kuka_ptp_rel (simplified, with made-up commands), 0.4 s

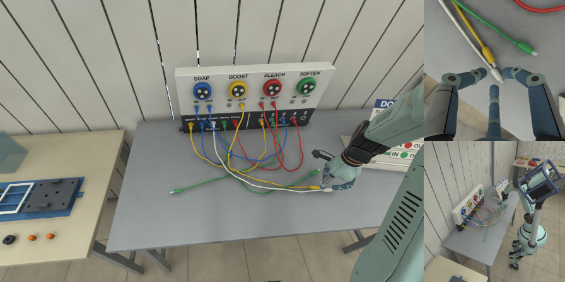R joints 35 25 115 8 33 27, 346 -255 52, 0 0 -100, 37 -93 0, 31, tips 0 -23 146, 20 12 146, -20 12 147. Torso joints 278. Base. Head -6 49. Camera 50 202 676, 66 -7 -75, -10 -99 0

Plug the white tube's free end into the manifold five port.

PTP_REL {A1 0.63, A2 0.99, A3 -0.75, A4 -0.22, A5 -0.20, A6 14.34}
GRIP(30.1)
